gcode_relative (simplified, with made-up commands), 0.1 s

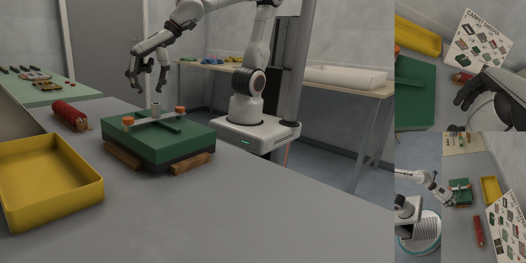R 514 -78 959, 1 -2 -100, 87 -48 2, 42, tips 22 35 176, 33 98 178, 8 98 178, -14 57 94, -30 56 85. Camera 1016 686 1145, -65 -67 -35, -73 68 4

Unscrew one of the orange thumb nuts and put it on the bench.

G91 G1 X-0.5 Y23.1 Z3.3 A0.0 B0.0 C-1.0 S41.7
